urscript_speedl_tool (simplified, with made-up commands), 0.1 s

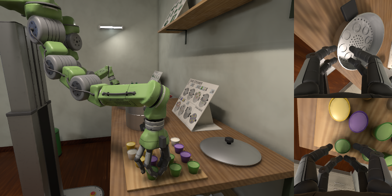R 19 351 493, -1 100 0, 86 1 51, 50, tips 18 -33 147, 18 33 147, -18 8 147, -18 -8 147. L -267 298 1540, 39 91 -15, 85 -41 -32, 29, tips 18 23 146, 18 -23 146, -18 -23 146, -18 23 147. Base. Camera 1242, 0 21 98, 100 2 0

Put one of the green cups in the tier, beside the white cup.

right: speedl(in_tool([0.001, 0.003, 0.031, 0.00, 0.00, 0.00]), a=5)
right: rq_move(155)
right: set_thumb([0.000, 0.000, 0.000])
right: set_index([0.000, 0.000, 0.000])
right: set_middle([0.000, 0.000, 0.000])
right: set_ring([0.000, 0.000, 0.000])
left: speedl(in_tool([0.000, 0.000, 0.000, 0.00, 0.00, 0.00]), a=5)
left: rq_move(196)
left: set_thumb([0.000, 0.000, 0.000])
left: set_index([0.000, 0.000, 0.000])
left: set_middle([0.000, 0.000, 0.000])
left: set_ring([0.000, 0.000, 0.000])
set_base([0.000, 0.000, 0.00])
